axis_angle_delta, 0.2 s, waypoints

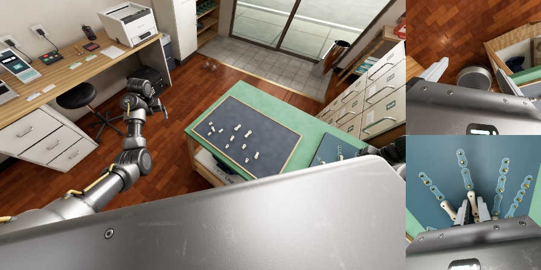R 169 -771 29, 0 0 -100, -78 -62 0, 20. L 614 154 70, 0 0 -100, 0 -100 0, 110. Base. Camera 116 -14 661, 50 -10 -86, -20 -98 0

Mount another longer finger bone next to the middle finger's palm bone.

right position: 0.0 0.0 0.1; rotation: -0.93 -0.35 0.04 0.1; gripper: 2.2
left position: 0.0 0.0 0.0
